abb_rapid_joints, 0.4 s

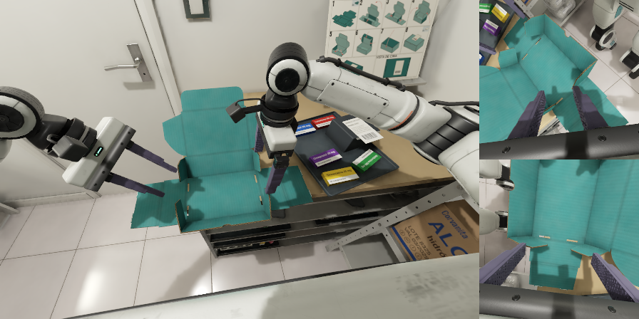R joints 72 33 -68 110 80 -104 162, 414 -115 957, 0 3 -100, 100 1 0, 125. L joints 44 51 -36 119 90 -88 108, 396 137 976, 2 -53 -85, -80 50 -33, 52. Torso joints 390. Base. Head -8 52. Camera 144 -10 1352, 61 -9 -79, -14 -99 0
T_ROB_R: MoveAbsJ [71.7,32.8,-68.1,109.8,79.8,-104.1,162.1], vmax, fine, tool0;
T_ROB_R: g_MoveTo 125.4;
T_ROB_L: MoveAbsJ [43.5,51.4,-36.5,119.5,90.1,-87.8,108.1], vmax, fine, tool0;
T_ROB_L: g_MoveTo 52.3;
Set_torso [389.8];
Set_base [0.0,0.0,0.0];
Set_head [-8.0,52.1];

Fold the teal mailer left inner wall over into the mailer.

T_ROB_R: MoveAbsJ [71.5,33.0,-68.0,110.1,79.8,-103.8,162.0], vmax, fine, tool0;
T_ROB_L: MoveAbsJ [40.6,56.0,-33.8,120.2,93.0,-86.9,93.0], vmax, fine, tool0;
T_ROB_L: g_MoveTo 55.9;
Set_head [-8.1,52.0];
